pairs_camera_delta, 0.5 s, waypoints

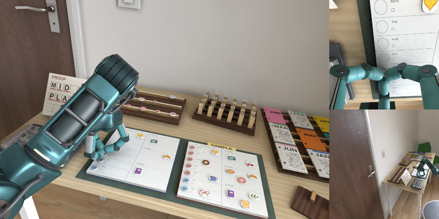R -154 109 563, -8 85 52, 69 42 -59, 4, tips 0 -11 136, 9 5 136, -9 5 136. Base. Camera 410, 8 -85 -51

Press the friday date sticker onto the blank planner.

position x=+0 y=+5 z=+2 grip=-1 thumb thumb_x=+0 thumb_y=+1 thumb_z=+1 index index_x=+0 index_y=+0 index_z=+1 middle middle_x=+0 middle_y=+0 middle_z=+1 | base forward=+0 left=+0 turn_left=+0.0
